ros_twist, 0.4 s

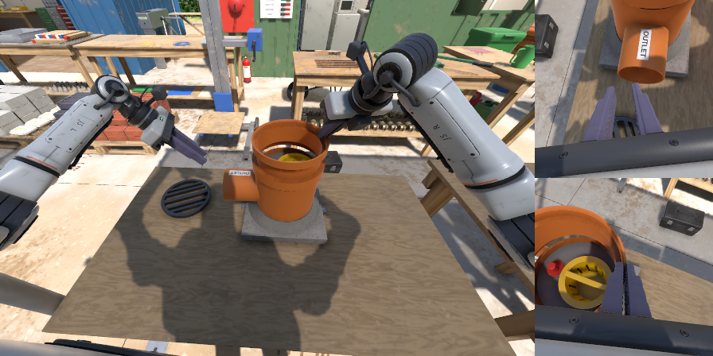R 631 -80 320, 55 23 -81, 36 -93 -3, 4. L 592 284 226, 20 -55 -81, -93 -35 1, 26. Base. Camera 151 11 611, 70 10 -71, 14 -99 0

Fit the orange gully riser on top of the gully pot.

right_twist: {linear: {x: 0.000, y: 0.000, z: -0.001}, angular: {x: 0.01, y: -0.02, z: 0.00}}
right_gripper: {position: 0.000}
left_twist: {linear: {x: -0.005, y: 0.190, z: -0.145}, angular: {x: 0.06, y: 0.02, z: 0.19}}
left_gripper: {position: 0.026}
cmd_vel: {linear: {x: 0.000, y: 0.000}, angular: {z: 0.000}}
